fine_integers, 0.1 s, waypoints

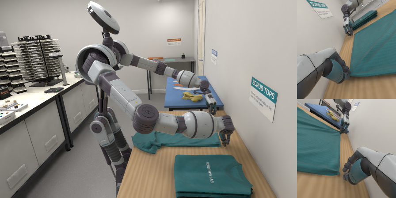R 793 -212 35, 10 12 -99, 36 92 15, 3, tips 20 46 153, 31 70 155, 6 69 155. L 789 229 36, 11 -13 -99, -36 92 -16, 0, tips 20 -50 154, 30 -63 155, 7 -61 154. Base. Camera 482 -1335 763, -13 93 -35, 99 12 -7
79298,-21184,3494,5771,30046,2071,270,2044,4631,15322,3114,7000,15550,551,6882,15474,78897,22924,3551,-5754,29980,-2314,0,1977,-4960,15376,3008,-6261,15494,743,-6142,15441,0,0,0

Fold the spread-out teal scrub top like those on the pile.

79110,-21203,3814,5756,30012,2226,3431,2079,2660,15358,3198,8713,15569,553,9126,15523,78823,22923,3566,-5757,29981,-2308,0,2646,-8778,13522,2825,-3648,14241,691,-4978,14791,-97,-12,-1
